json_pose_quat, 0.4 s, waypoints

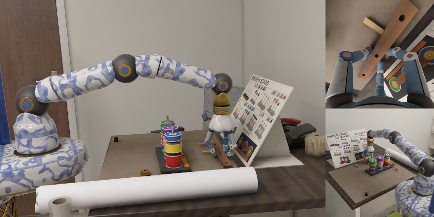R 675 -197 29, 3 7 -100, 96 -27 1, 34, tips 0 -27 147, 20 13 145, -20 13 145. Base. Camera 68 -1286 449, 33 92 -20, 94 -35 -5
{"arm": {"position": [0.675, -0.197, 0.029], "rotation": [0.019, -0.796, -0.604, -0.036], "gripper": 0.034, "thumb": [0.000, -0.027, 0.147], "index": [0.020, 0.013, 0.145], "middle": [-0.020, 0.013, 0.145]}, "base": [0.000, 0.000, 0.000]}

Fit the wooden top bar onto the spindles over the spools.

{"arm": {"position": [0.656, -0.190, 0.069], "gripper": 0.016, "thumb": [0.000, -0.019, 0.144], "index": [0.015, 0.008, 0.143], "middle": [-0.014, 0.008, 0.143]}}
